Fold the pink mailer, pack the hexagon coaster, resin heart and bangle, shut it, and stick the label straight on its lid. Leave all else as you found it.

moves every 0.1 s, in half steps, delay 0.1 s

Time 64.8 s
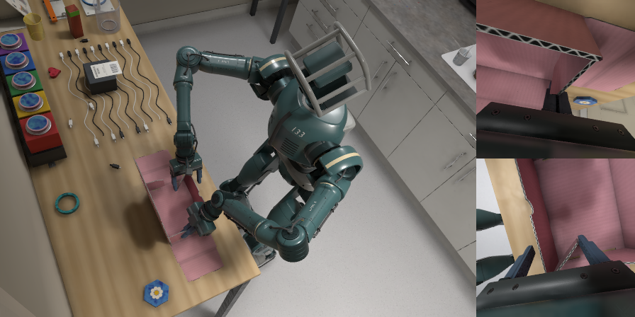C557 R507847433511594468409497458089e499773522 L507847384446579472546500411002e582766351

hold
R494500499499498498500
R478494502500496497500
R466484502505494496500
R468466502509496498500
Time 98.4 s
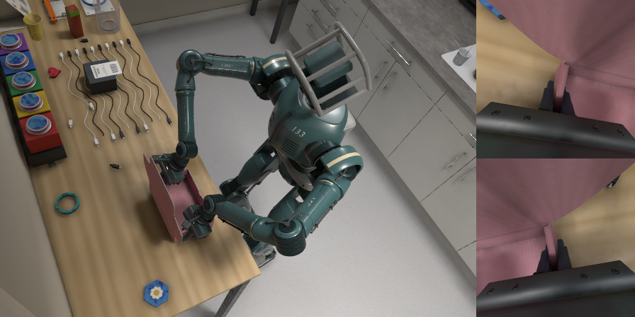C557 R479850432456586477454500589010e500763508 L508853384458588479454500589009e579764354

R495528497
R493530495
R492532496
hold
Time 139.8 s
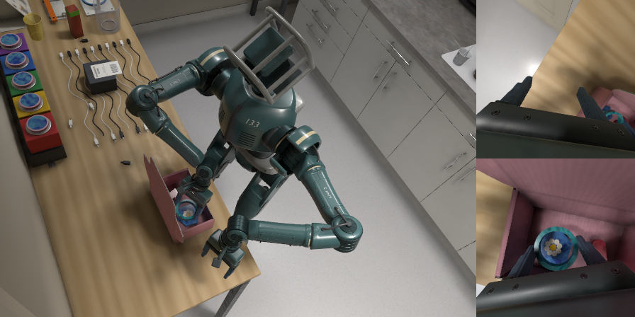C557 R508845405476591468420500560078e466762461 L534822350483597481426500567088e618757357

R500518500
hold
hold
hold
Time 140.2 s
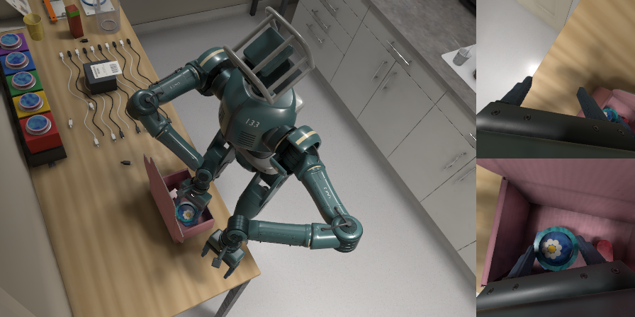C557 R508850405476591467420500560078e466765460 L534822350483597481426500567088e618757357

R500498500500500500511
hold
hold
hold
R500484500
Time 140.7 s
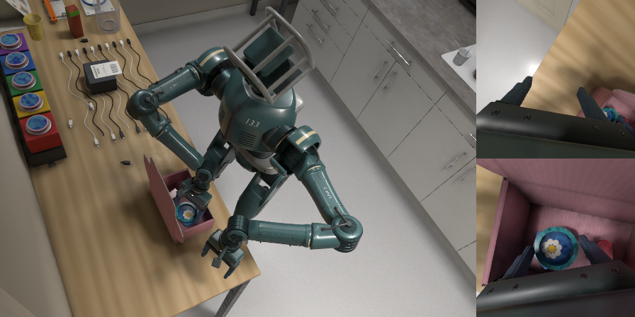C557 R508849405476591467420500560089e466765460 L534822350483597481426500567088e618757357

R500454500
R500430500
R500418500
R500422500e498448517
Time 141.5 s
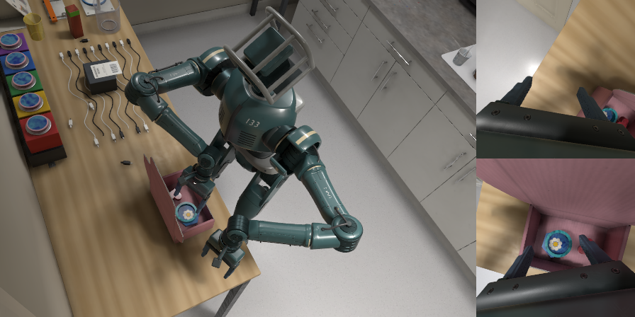C557 R509827405476591467420500560089e465751465 L534822350483597481426500567088e618757357

hold
R500500500
B499501500
B496504497
B489509491
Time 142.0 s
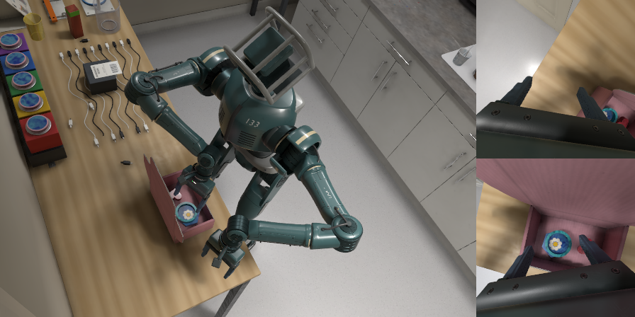C557 R509826405476591467420500560089e465751465 L534822350483597481426500567088e618757357

B480516484
B472523478
B467528473
B463532470
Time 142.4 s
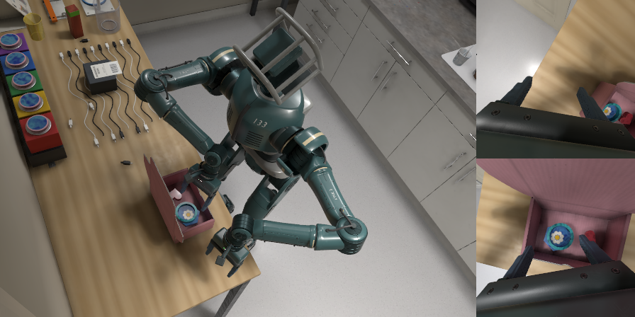C557 R515827408474591468423500563089e474751470 L538822352482597482429500571088e623757355

B460534468
B458535466
B459535466
B461534468
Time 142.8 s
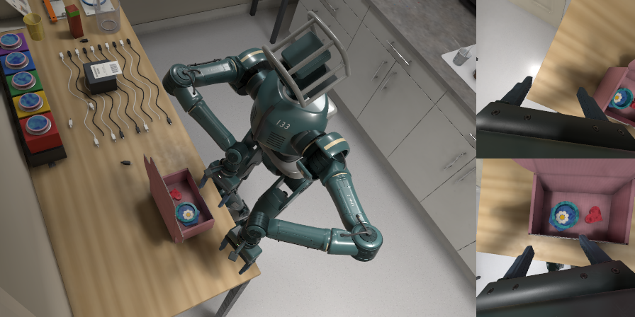C557 R531826413471591471429500571089e496751479 L549822356480597483436500577088e633757351

B464531471
B469526475
B476520480
B483514486
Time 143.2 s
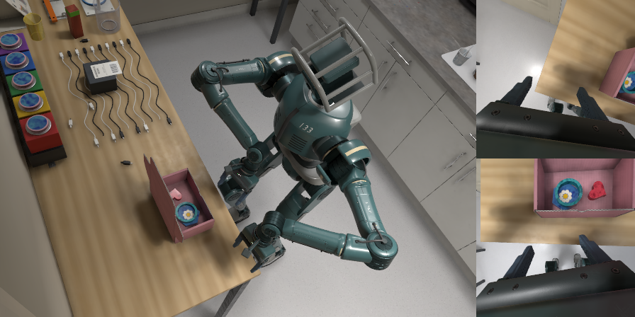C557 R546826417469591474436500577089e517751485 L559822358479597485443500582088e642757345

B491507493
hold
hold
hold
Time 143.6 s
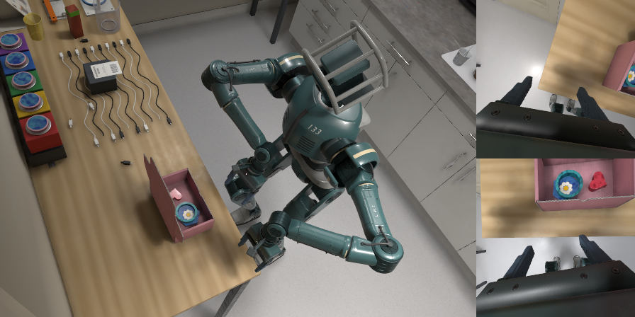C557 R551826418468591475438500578089e524751487 L561822358478597486446500584088e644757344

hold
hold
R500504500 L500504500
R500516500e500516500 L500516500e500516500
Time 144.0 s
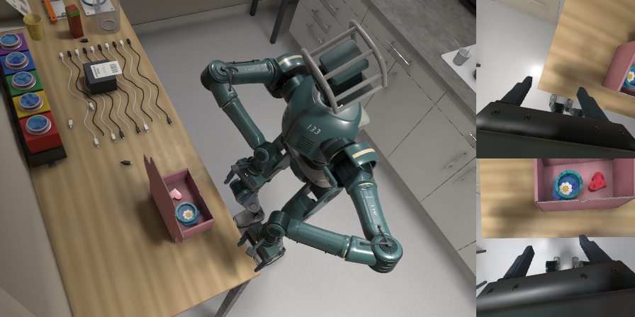C557 R550826418468591475438500578089e523751487 L561822358478597486446500584088e644757344

R500532500e500532500 L500532500e500534500
R500546500e500544500 L500546500e500542500
R500554500e499550498 L500554500e499546498
R500546500e499544498 L500546500e500544500
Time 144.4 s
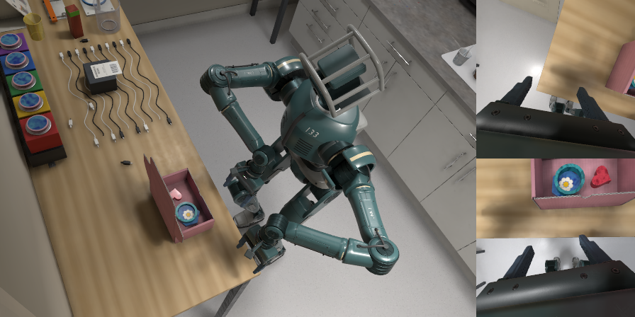C557 R550833418468591475438500578089e523757487 L561829358478597486446500584088e644763344

R500540500e500540500 L500540500e500540500
R500538500e500540500 L500540500e500540500
R500540500e500540500 L500540500e500540500
R499536498e501536502 L500536500e500538500
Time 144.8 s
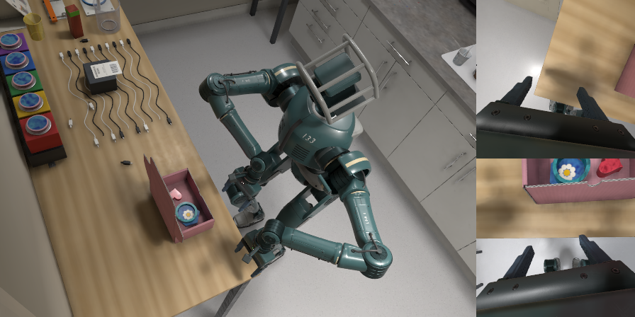C557 R550843418468591475438500578089e523767486 L561839358478597486446500584088e644772344

R500524500e501530504 L500524500e501536502
R500510500 L500510500
hold
hold
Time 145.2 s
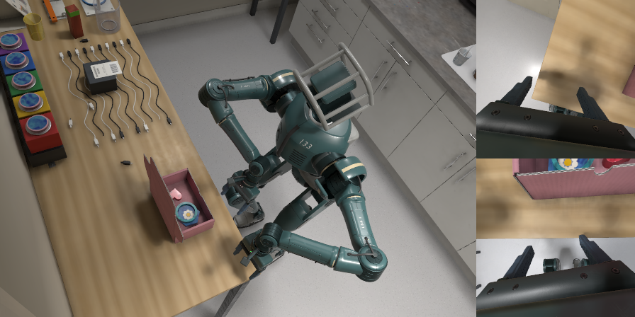C557 R550848418468591475438500578089e523773487 L561844358478597486446500584088e644779344

hold
L500502500
R495498504499502498461 L495496507500500500460
R476484514497508490500 L474480523498502504460
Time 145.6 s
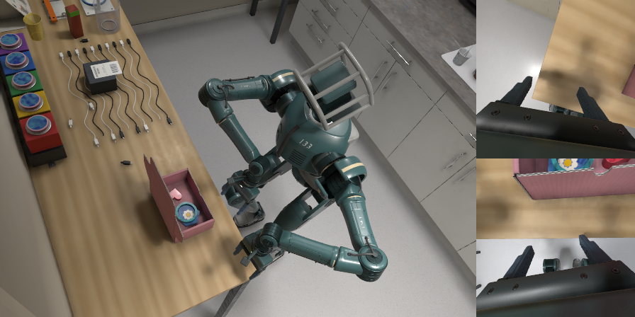C557 R550848418468591475438500578089e523773487 L561844358478597486446500584088e644779344

R451468528494514479500 L449460542495504507460
R430454540489520470500 L429442561493506508462
R418448544488524466500 L419434571495506509500e416448523
R416444545489526463500 L417434575494506512500e415446531
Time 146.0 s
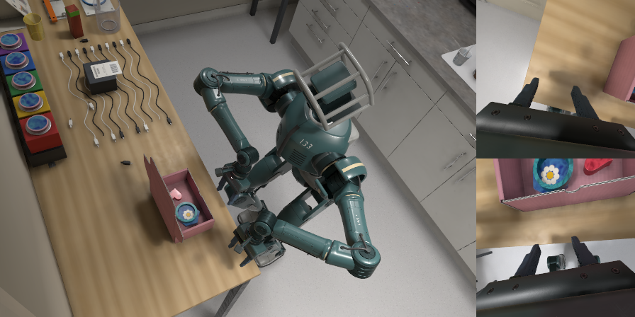C557 R541842423478594473447512584057e517773502 L552836367474595484448500585060e634773345

R415442544489526463500 L415442577494506512500e414452537
R413442545489524463500 L418466577493508511500e412468541
R413440545489524463500 L426494574495508509500e417482540
R415440544489526463500 L443518557496506508500
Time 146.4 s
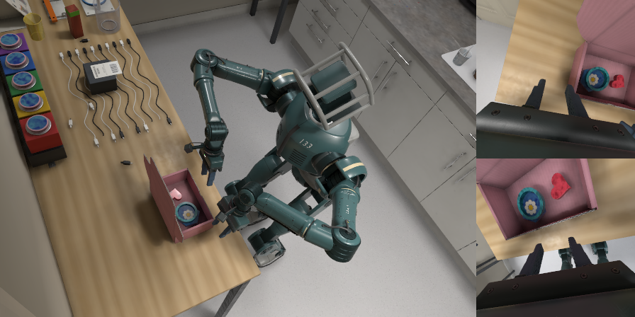C557 R522829434498594466469532590050e514777527 L534825384466592481452500588040e615763353

R414440542487526464500 L464524538498504507500
R412440544490526465500 L484518518
R412438544490524465500
R412438541487524464500 L500500500
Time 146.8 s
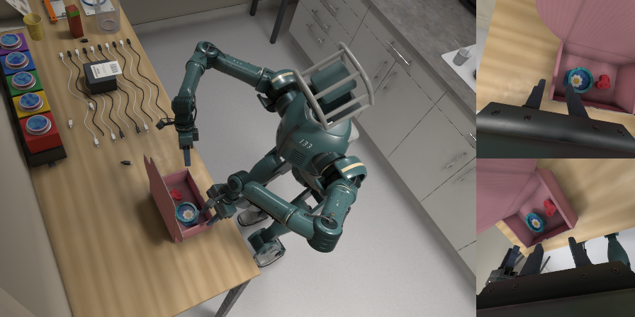C557 R503816444516588455498546589050e515780540 L525828393461590480455500589040e605763359

R410438540487526464500
R410436538488530459500
R414436524485532451500
R433450492479538438500
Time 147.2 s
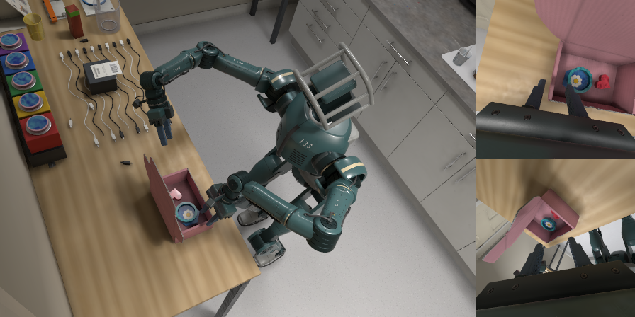C557 R484802454530576442529551581050e515781540 L525828393461590480455500589040e605763358

R452462459472544425500
R467472439470546419500
R474478434471546421500
R475480436472542425500
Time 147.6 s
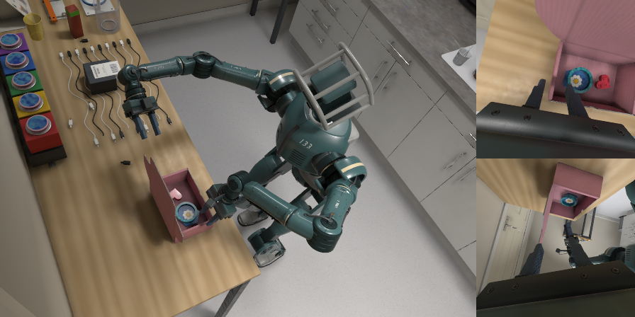C557 R472793448540542419574537556050e513787531 L525828393461590481455500589040e605763358

R477482444475538433500
R481486456479530448500
R487490470486520463500
R492494483492510481500
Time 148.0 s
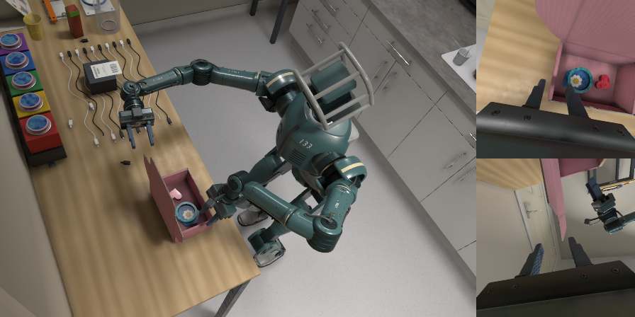C557 R467789436528507404596503528050e512797532 L525828393461590481455500589040e605763358

hold
hold
R503502498 L499504498
R512502483500494503500 L493524495
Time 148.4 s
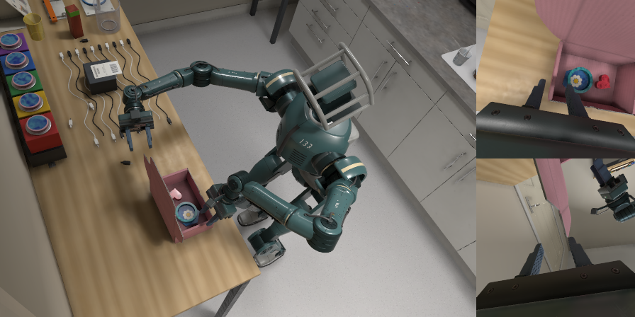C557 R466788434524501403597495523050e513798532 L525828393461590481455500589040e605763358

R521500466500486503500 L488546491498498501500
R527500456500484500500 L486560488
R527500456500484500500 L486560488
R523500461500484500500 L489554489
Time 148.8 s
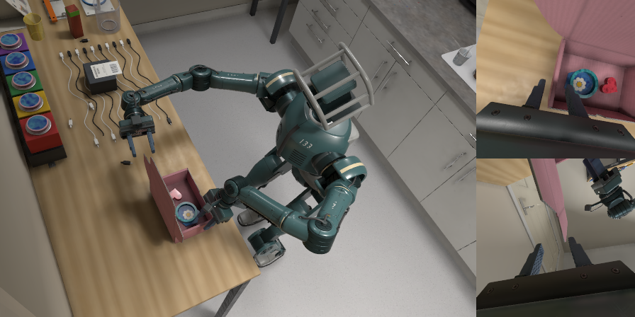C557 R470789428531501405595496531050e512798525 L523837392461590480454500589040e602767358

R518500468500486500500 L491546492e485516504
R511500481 L495526497e491506505
L497506500
L500498500500498500500
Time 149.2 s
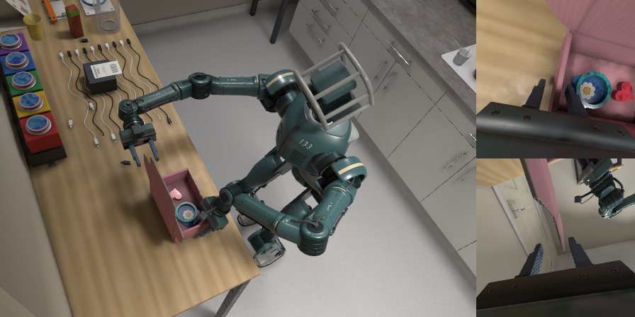C557 R474789421540501408592496540050e512797515 L521846390461590480454500589040e600771359

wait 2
L500500500
R500500500
hold
R497502500
hold
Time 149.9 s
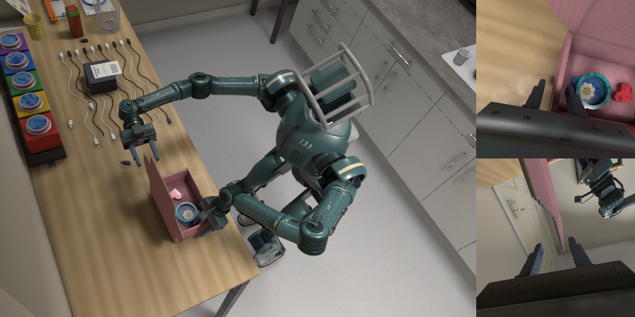C557 R474789421540501408592496540050e512797516 L521846390461590479453500588040e599771359

hold
hold
R502498499500498500460 L500500500500500500460
R500500500500498500460
R500500500500500500460
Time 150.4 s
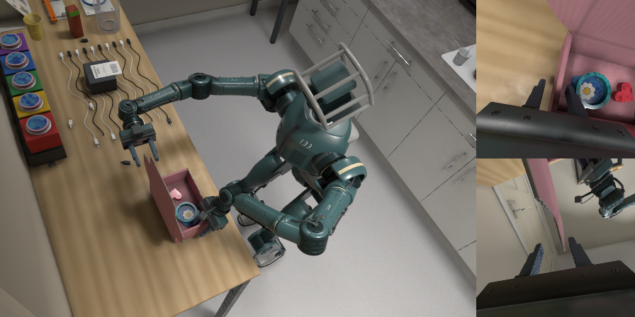C557 R473789421540501408592496540047e512797515 L521846390461590479453500588037e599771359

R500500500500500500462
hold
hold
hold
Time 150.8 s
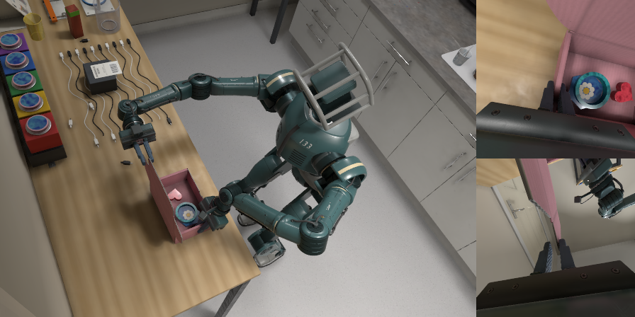C557 R473789421540501409591496540011e512797514 L521846390461590479453500588009e599771359

hold
R505500503493500511500
R515500509484500528500
R524504514471498548500
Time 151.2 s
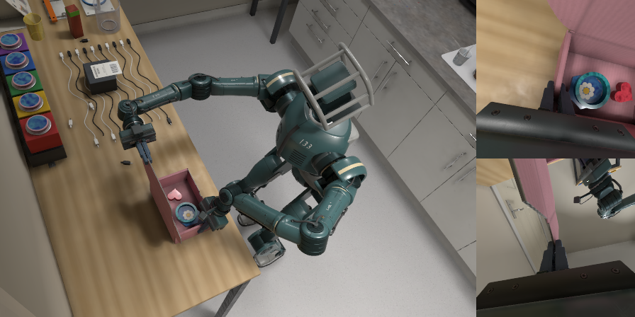C557 R474789421541501409591499541002e512797515 L521846390461590480453500589009e599771359

R529508518462494568500
R529518518454494584500e501526530
R529526518449494594500e502528529
R526534517445494599500
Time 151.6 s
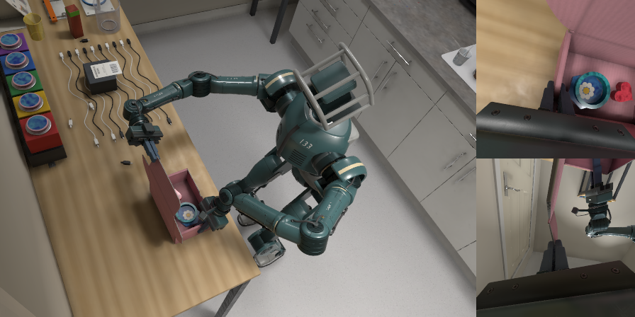C557 R480790424544500410578550538002e512802522 L521846390461590479453500588009e599771359

R521542514444496600500
R513546510444498600500
R505548506444498600500
R497546502446500596500
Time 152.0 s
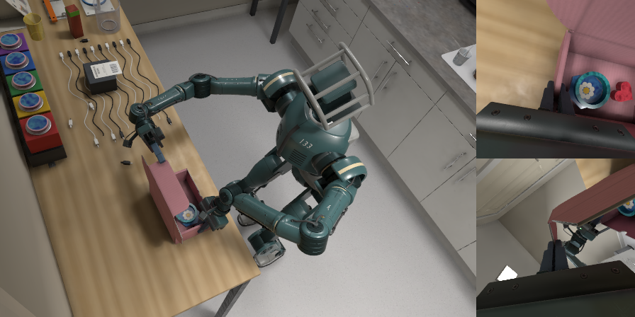C557 R485798427546500411519598510002e514810527 L521846390461590479453500588009e599771359

R490542497447500595500
R484536492451500587500
R481528492458500576500
R482520494466500560500
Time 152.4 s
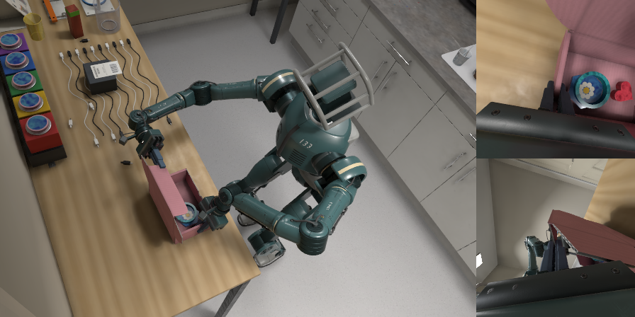C557 R484807426547500412453585475002e515817522 L521846390461590479453500588009e599771359

R486512495475502543500
R490504497486502524500
R494500499
R497498502498500504500
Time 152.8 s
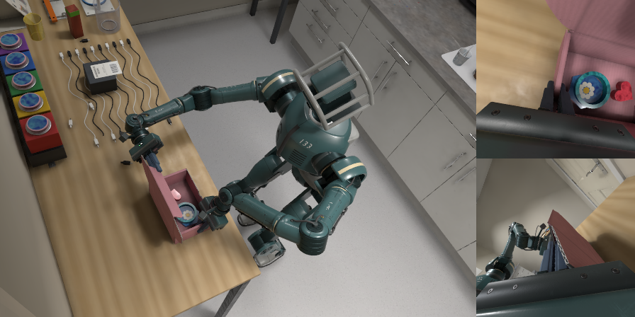C557 R481811425547500411428559463002e516818518 L521846390461590479453500588009e599771359

hold
hold
hold
R507490505514500476500
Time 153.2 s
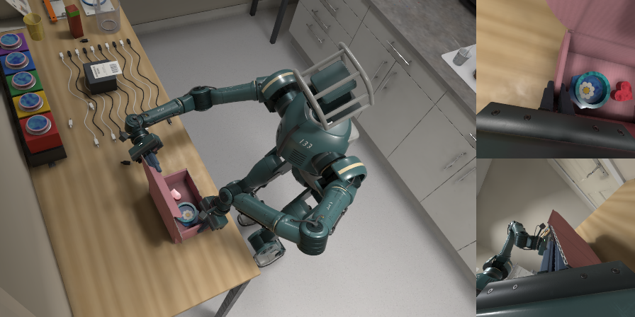C557 R481811425547500412427558462002e516818518 L521846390461589479453500588009e599771359

R513482510529500449500
R517472512540500431500
R517466512547500420500e494476541
R513466510545500424500e492472532
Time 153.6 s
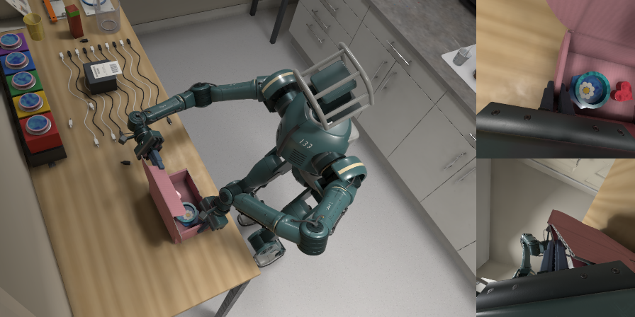C557 R484807426546500411457587478002e515818522 L521846390460589479453500588009e599771359

R508472507536500439500
R502482503520500464500
hold
hold
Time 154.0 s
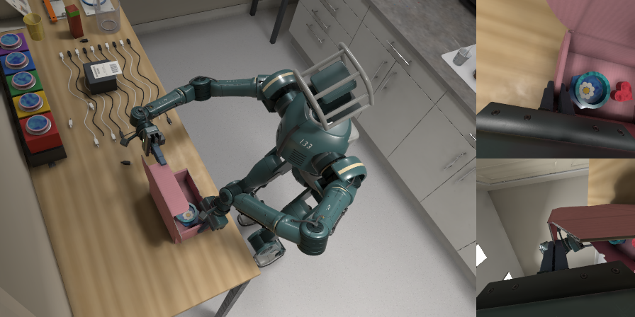C557 R485802427546500411492600496002e514813527 L521846390461590479453500588009e599771359

hold
R501498502500500500534 L502500499499500498527
hold
hold
R500502500
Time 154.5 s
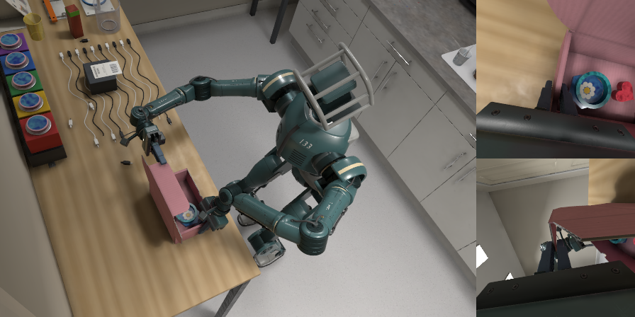C557 R485801427546500411492600496012e514813527 L521846390461590479453501588020e599771359

hold
hold
hold
hold
R493500513 L504482502
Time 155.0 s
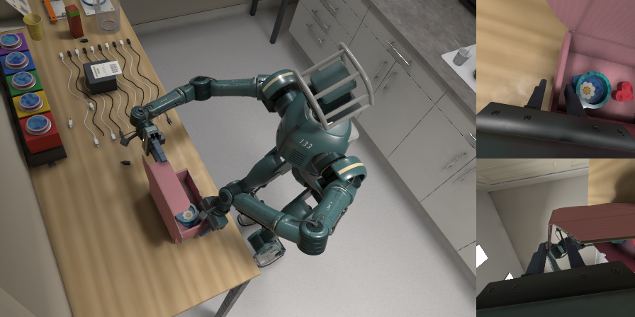C557 R485802427546500411492600496036e514813527 L521846390461590479453501588036e599771359

R480500536 L512452509
R469502555496500508500 L519422505503506500500
R463508560489500521500 L522402493503518500500
R462518555479498542500 L518398468504532499500
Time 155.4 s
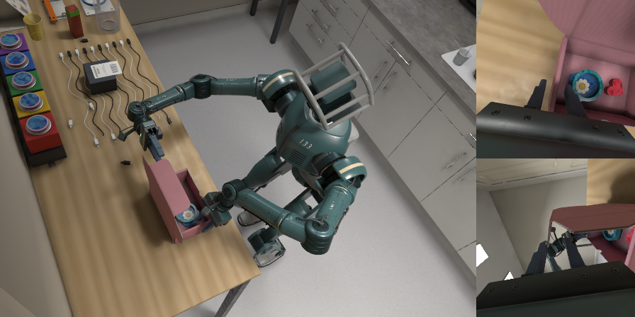C557 R481802434546500411490599495036e514813529 L523837391461590480455500589036e603767358

R458528551468496566500 L510406444509548498500
R463530537473486585500 L506412429510560497500
R472524519494476593500 L505414422509566498500
R479516506514472596500 L496430427504574502500
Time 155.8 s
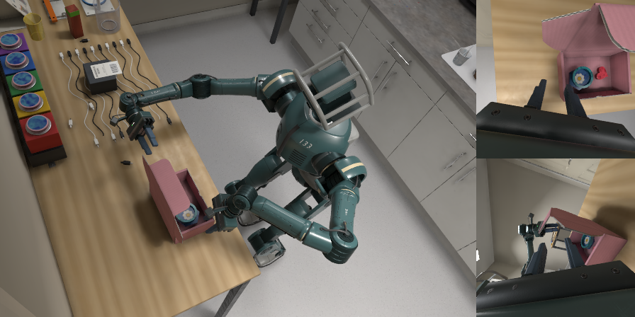C557 R473807445548507413448583478036e514811526 L526816380458591498486495599036e618767351

R480512503521472595500 L479458438496584511500e487550487
R475512504523474591500 L464490447488590517500e463572491
R471512505524474593500 L453520456482592522500
R470510503524472593500 L447534468480590526500
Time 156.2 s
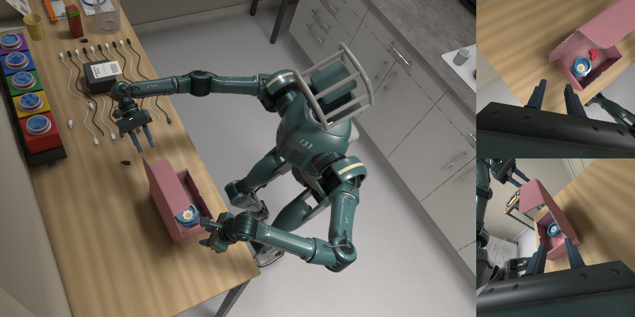C557 R469810447544554428411535472036e512794517 L522806366459589522544498590036e617776348

R471508502523474584500 L450532478481582525500
R483506491520480561500 L455526495488562514500
R504508466517488525500 L459518525500534497500
R520508448515496496500 L465512546507512487500
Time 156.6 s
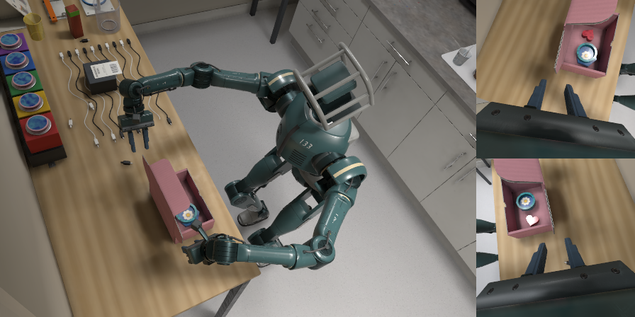C557 R463812447513583447411486457036e512788521 L511812362463586536585516550036e604783353

R526508446512498486500 L471508548508502484500
R522504460507500487500 L480506536507498487500
R512502480504500492500 L490502520
hold
